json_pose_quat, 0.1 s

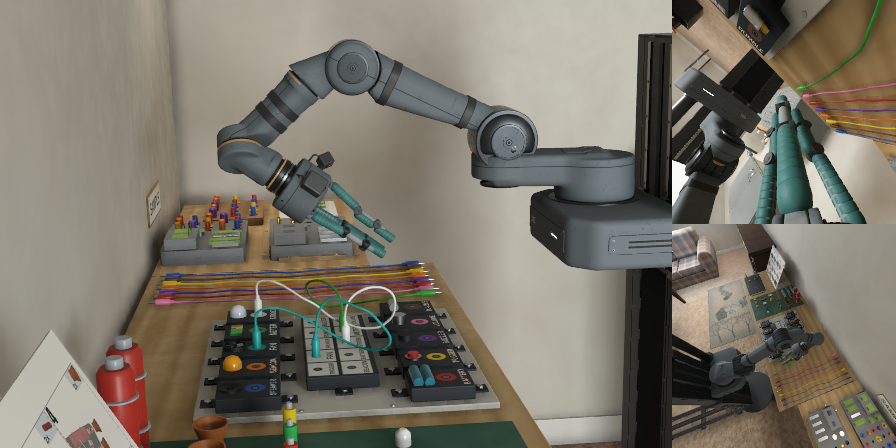R 430 -27 112, -80 3 -60, 60 -2 -80, 23. Camera 596 1640 515, -5 -98 -21, -100 6 -3
{"arm": {"position": [0.430, -0.027, 0.112], "rotation": [0.323, -0.645, -0.619, 0.311], "gripper": 0.023}}

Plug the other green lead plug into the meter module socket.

{"arm": {"position": [0.421, -0.037, 0.089], "rotation": [0.358, -0.614, -0.606, 0.358]}}
